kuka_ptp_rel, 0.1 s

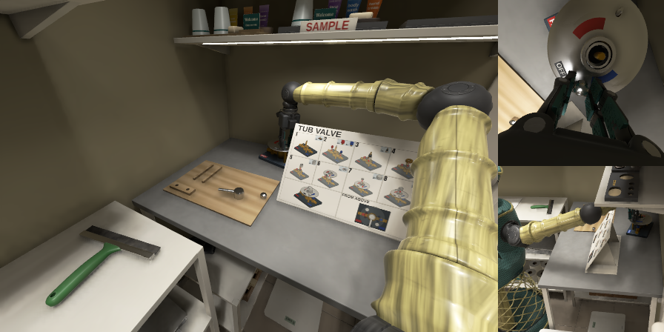R joints 143 58 31 82 116 84 27, 750 -616 119, 0 -1 -100, -32 -95 1, 29. Torso joints 463. Base. Head -30 31. Camera 128 -47 494, 74 -43 -52, -51 -86 0

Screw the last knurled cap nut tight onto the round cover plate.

PTP_REL {A1 0.21, A2 -0.07, A3 0.05, A4 -0.02, A5 0.07, A6 0.23, A7 0.05}
GRIP(36.7)
